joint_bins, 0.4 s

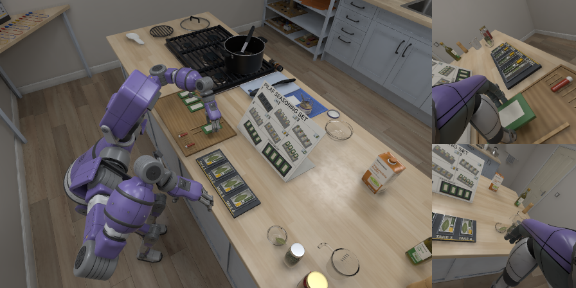R joints 155 72 -76 122 -85 100 -131, 414 -270 1171, 0 0 -100, 100 0 0, 96, tips 15 -12 123, 21 106 124, 4 106 125, -13 107 122. L joints 119 82 -79 115 110 -67 -26, 442 272 980, -2 1 -100, -53 85 2, 51, tips 15 -13 124, 23 -80 125, 6 -80 125, -10 -43 56. Torso joints 365. Base. Camera 519 -694 1953, -4 65 -75, 100 5 0

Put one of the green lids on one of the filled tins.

131 126 130 125 130 131 127 255 128 128 128 128 128 128 128 128 128 128 128 128 150 75 107 123 104 138 180 97 128 128 128 128 128 128 128 128 128 128 128 128 123 128 128 128
